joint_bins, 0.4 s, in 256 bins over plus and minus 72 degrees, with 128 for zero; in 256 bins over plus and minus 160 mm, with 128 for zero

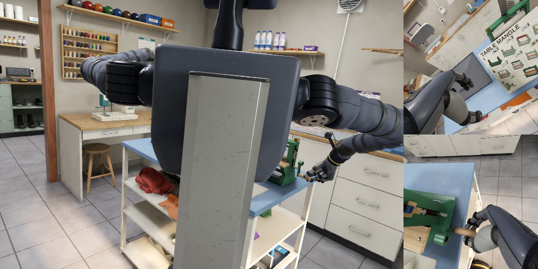R joints 55 76 -81 79 106 -37 61, 532 -460 80, 15 74 -65, 55 -61 -57, 13, tips 15 33 124, 23 61 125, 6 61 125, -10 43 56, -22 42 51. L joints 91 40 -75 65 97 -69 -21, 680 234 340, 0 0 -100, -71 71 0, 56, tips 15 -11 124, 23 -83 125, 7 -83 125, -10 -40 66, -21 -39 60. Torso joints 812. Base. Camera -560 34 499, 97 0 -24, 3 -99 10

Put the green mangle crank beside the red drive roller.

122 112 133 99 143 126 105 0 128 128 128 128 128 128 128 128 128 128 128 128 128 128 128 128 128 128 129 128 128 128 150 128 128 128 128 128 128 128 128 128 128 128 128 128 128 128 128 128 128 128
